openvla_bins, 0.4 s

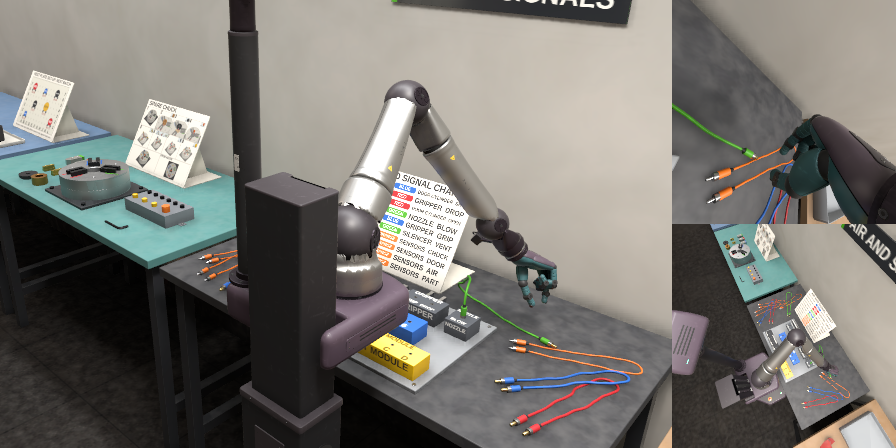R 492 184 1604, 16 99 5, 89 -17 43, 13, tips 15 27 124, 15 66 125, 7 44 74, -10 41 66, -21 39 59. Base. Camera 1726, 2 -92 -40

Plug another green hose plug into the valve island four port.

145 155 140 98 113 99 32 128 128 128 128 128 128 128 128 128 128 128 128 128 128 128 128 128 128
